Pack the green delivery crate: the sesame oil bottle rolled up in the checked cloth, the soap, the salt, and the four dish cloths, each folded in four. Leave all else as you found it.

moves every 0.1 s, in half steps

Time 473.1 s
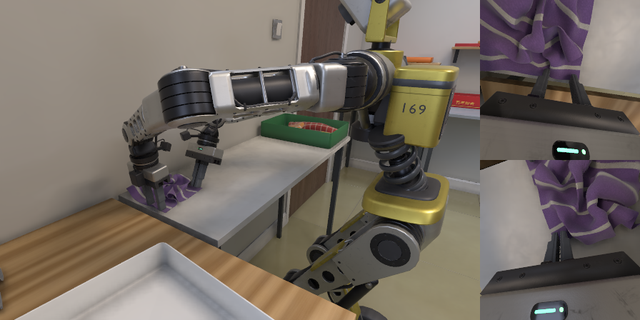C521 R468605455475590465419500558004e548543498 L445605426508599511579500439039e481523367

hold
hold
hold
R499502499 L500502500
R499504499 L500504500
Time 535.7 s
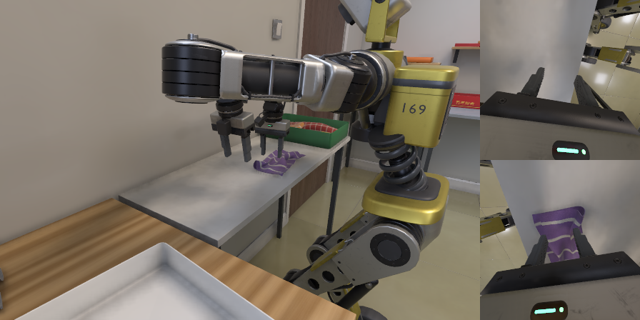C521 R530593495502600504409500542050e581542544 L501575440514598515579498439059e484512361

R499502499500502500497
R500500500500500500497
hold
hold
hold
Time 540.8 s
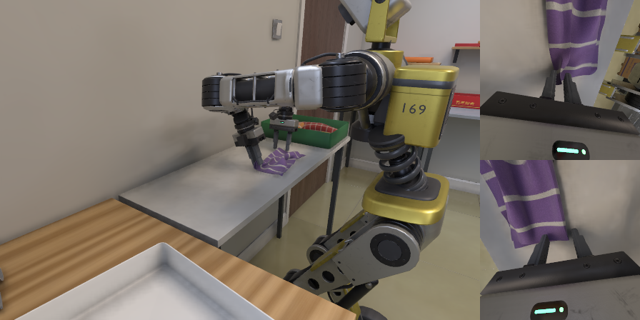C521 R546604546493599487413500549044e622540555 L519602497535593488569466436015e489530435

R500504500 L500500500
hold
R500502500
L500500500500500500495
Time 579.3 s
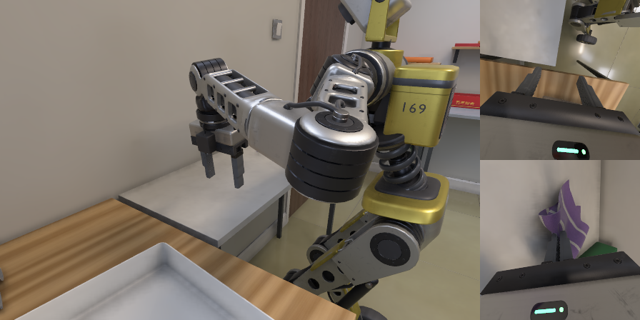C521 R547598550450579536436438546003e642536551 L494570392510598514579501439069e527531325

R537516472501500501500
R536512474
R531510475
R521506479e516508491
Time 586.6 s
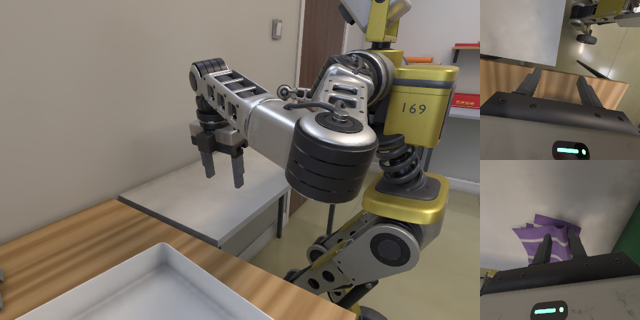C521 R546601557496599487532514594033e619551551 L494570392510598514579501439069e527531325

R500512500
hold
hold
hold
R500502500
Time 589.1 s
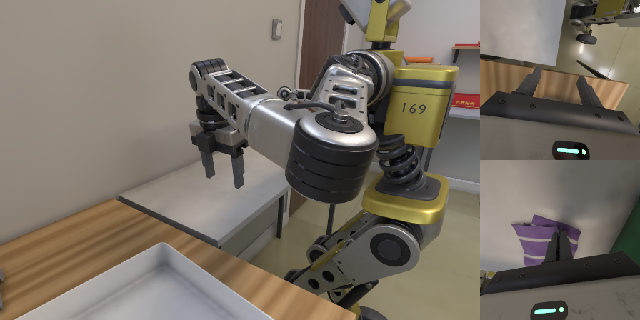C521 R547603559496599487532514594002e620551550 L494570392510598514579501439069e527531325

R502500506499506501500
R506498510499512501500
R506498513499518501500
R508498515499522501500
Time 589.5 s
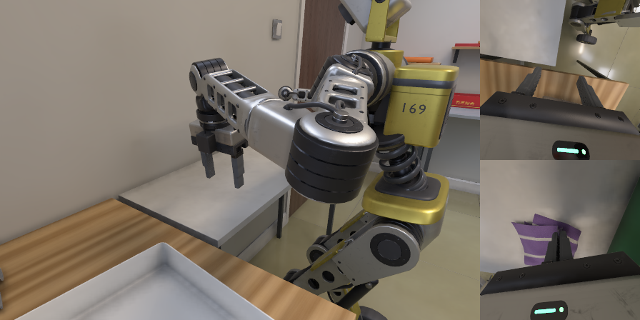C521 R548603561494599486537515592002e621551551 L494570392510598514579501439069e527531325

R509500516496524501500
R508500515496520501500
R505500512499516501500
R504500507
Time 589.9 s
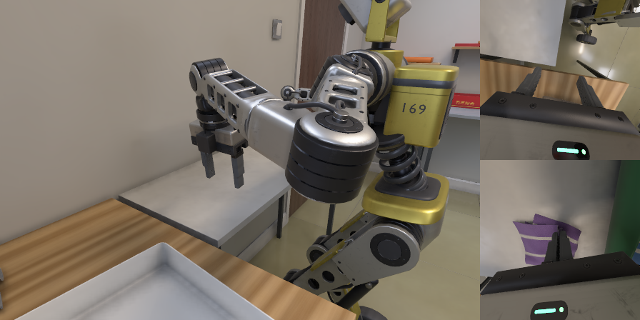C521 R549602564491598485551518584002e623550551 L494570392510598514579501439069e527531325

hold
hold
R500500500
R500500500500500500510
R500498500499502499505
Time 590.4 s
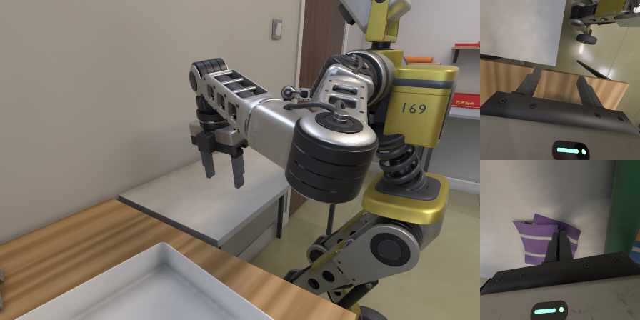C521 R550602564490598485553518583008e624550551 L494570392510598514579501439069e527531325

R500496500500502497509
R501494501501504499500
R504494502501504499515
R505496503501504499500
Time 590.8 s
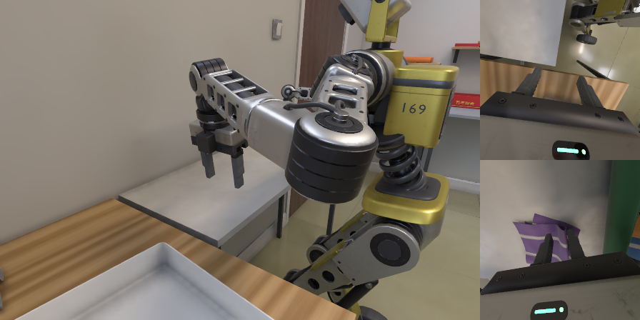C521 R550601564491599486555516582029e624550551 L494570392510598514579501439069e527531325

R505498503501504499511
R510498505501506499500
R511500503501506499500
R511500503501506499512
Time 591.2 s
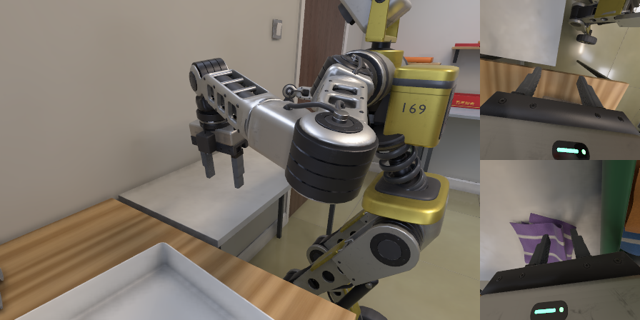C521 R552601565492599488558515580040e625549551 L494570392510598514579501439069e527531325

R510500505
R510500505500504500503
R507504502
R506506500
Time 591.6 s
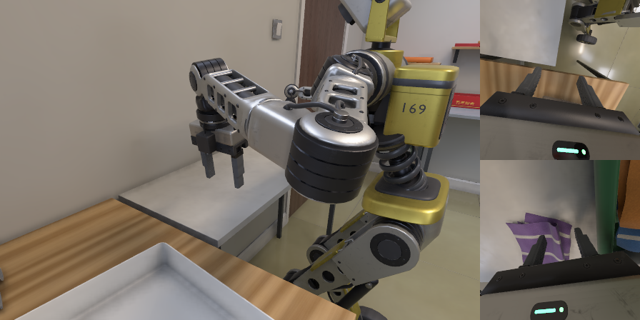C521 R554601566492599488561514578055e627549551 L494570392510598514579501439069e527531325

R503508500
R501510499
R501512499
R501510499
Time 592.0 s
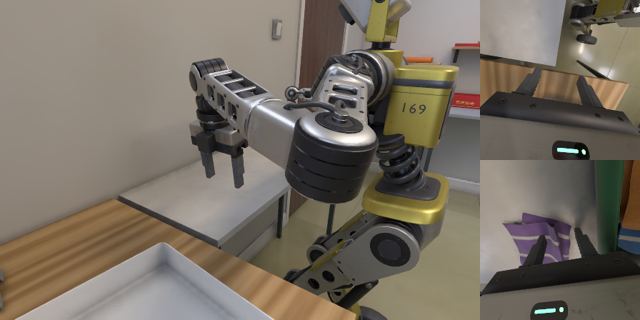C521 R554603566492599488561514578055e628549551 L494570392510598514579501439069e527531325

R500510500
hold
hold
hold
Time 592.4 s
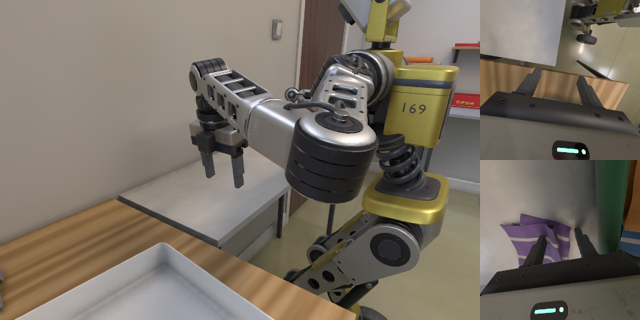C521 R554605566492599488561514578055e628550550 L494570392510598514579501439069e527531325

R500500500501500499494
R499500499
R497500497500500500494
R497500497
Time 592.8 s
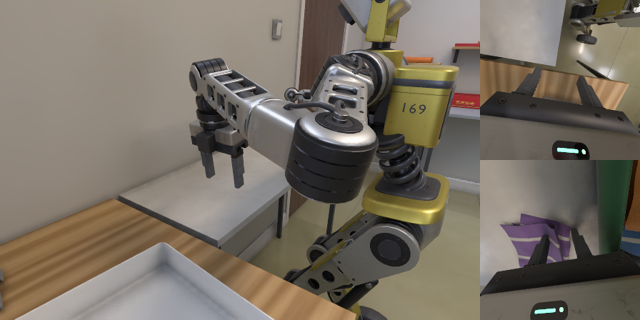C521 R554605566492599489561514578043e627550550 L494570392510598514579501439069e527531325

R497500497500500500492
R497500497
R497500497500500500496
R497500497
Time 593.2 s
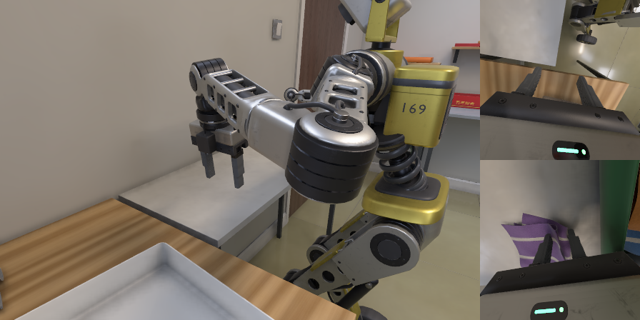C521 R554605565492599489561514578031e627550550 L494570392510598514579501439069e527531325

R499500496500500500493
hold
R499502499500500500495
R497502497
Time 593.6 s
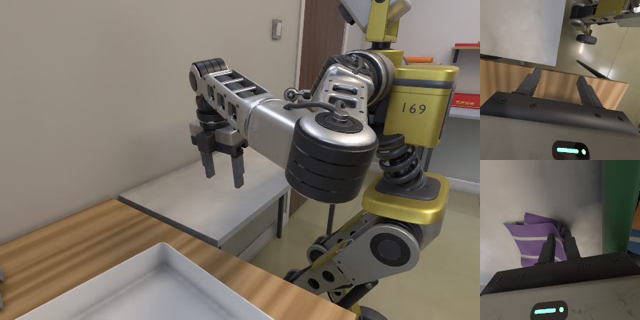C521 R553605564492599489561514578019e627550550 L494570392510598514579501439069e527531325

R497500497500500500494
R497500497
R497500497
hold
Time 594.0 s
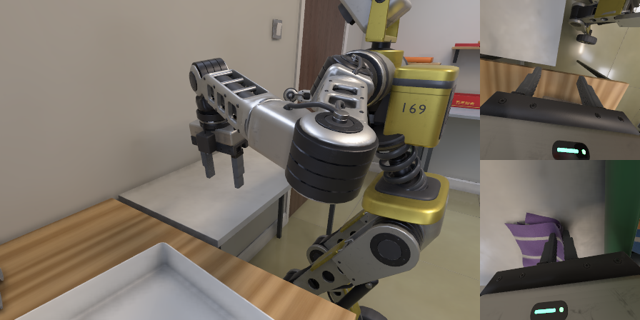C521 R553605564492599489561514578013e626550550 L494570392510598514579501439069e527531325

hold
R500500500500500500506
R501500501
R503500503501500501510
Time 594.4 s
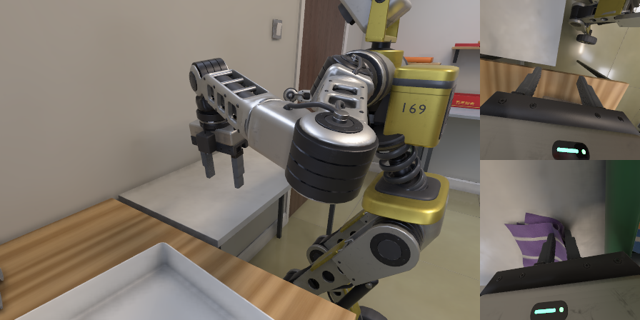C521 R553605564492599489561514578019e626550550 L494570392510598514579501439069e527531325

R504498504
R503494503500500500505
R501488501500500500500
R499482501
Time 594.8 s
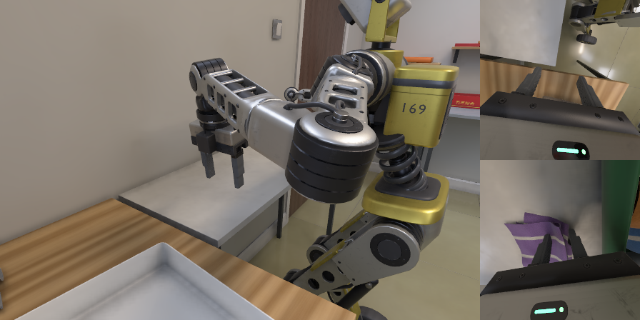C521 R553604564492599489561514578034e627550550 L494570392510598514579501439069e527531325

R496472498501500499500
R493466498503500497505
R490470498503500497500
R489480497503500497500
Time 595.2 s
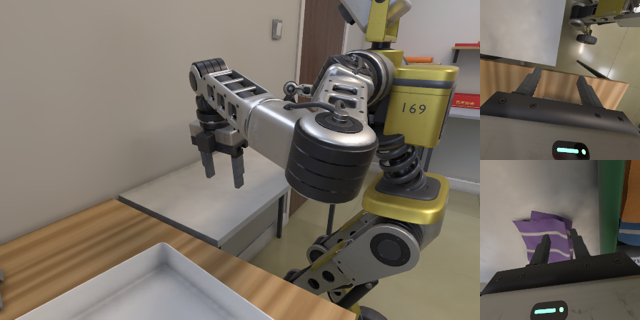C521 R552597564493599491561512579039e626548551 L494570392510598514579501439069e527531325

R479488492504498496500
R468496488504498496505
R457498485506496498500
R453498483506494498500
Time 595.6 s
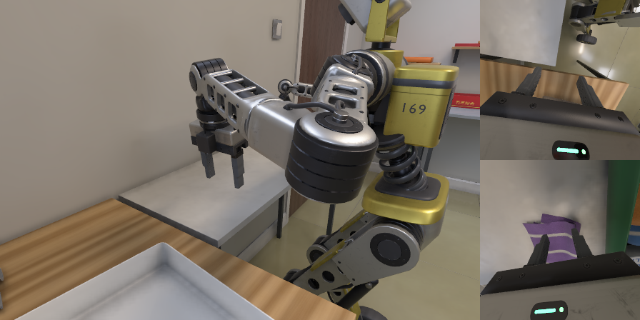C521 R546596562495600494559507580044e619549551 L494570392510598514579501439069e527531325

R453498483504496496500
R458500483504496496503
R468506488504496496500
R475510490504496499500
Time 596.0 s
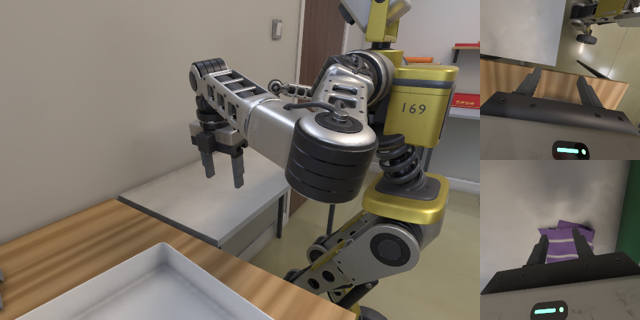C521 R537596559498600497557503582047e609550550 L494570392510598514579501439069e527531325

R481518493504496499500
R483522493501496499500
R488522495501496499500
R495518497
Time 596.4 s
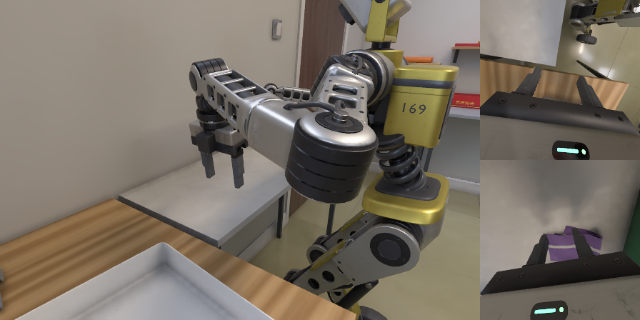C521 R533600557500600499554501584047e605551549 L494570392510598514579501439069e527531325

R499510499
hold
hold
hold
R500502500
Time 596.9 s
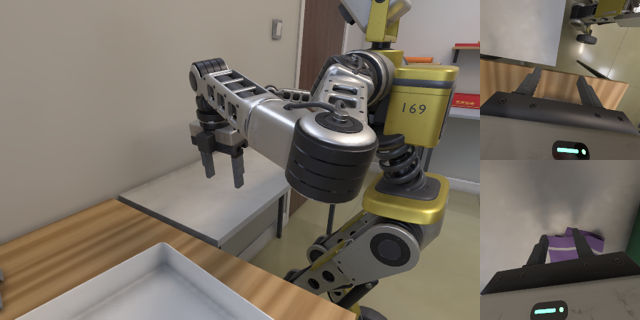C521 R533601557500600500554501584047e605552549 L494570392510598514579501439069e527531325

R499506499500500500497
R499512499
R496514498500500500497
R496514498
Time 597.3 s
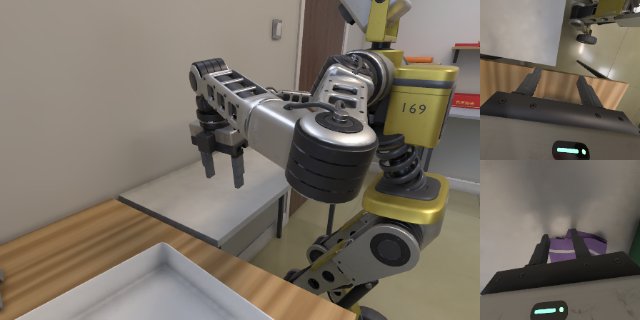C521 R532603557500600500554501584041e604553548 L494570392510598514579501439069e527531325

R497514497
R499512499
R499508499
hold
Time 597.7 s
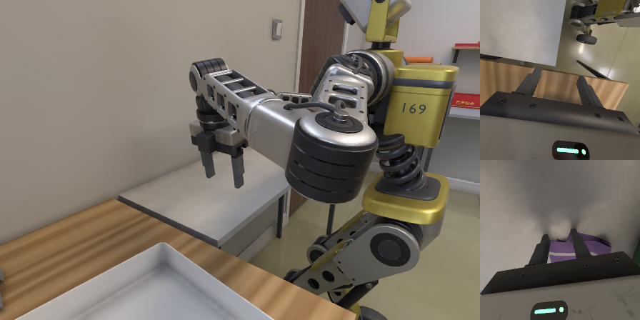C521 R532606556500600500554501584041e604553548 L494570392510598514579501439069e527531325

hold
R500500500500500500497
R500500500500500500508
hold
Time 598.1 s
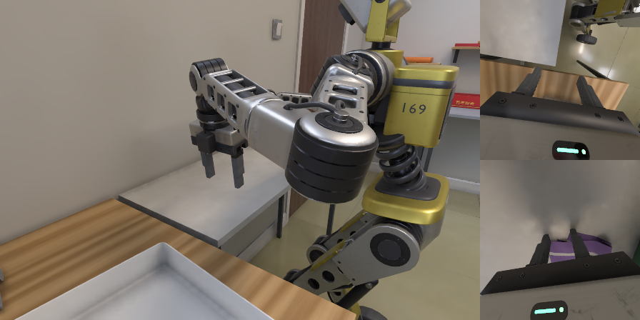C521 R532606556500600500554501584039e604554548 L494570392510598514579501439069e527531325

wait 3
R500504500
R500510500
R500514500
R500516500
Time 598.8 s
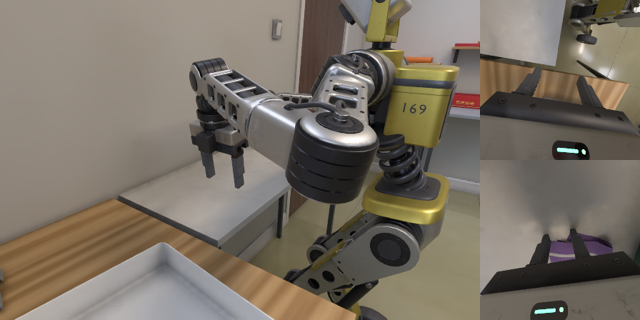C521 R532606556499600500554501584039e604554548 L494570392510598514579501439069e527531325

hold
R500514500
R500512500500498500496
R499512499
R499512496501500499495
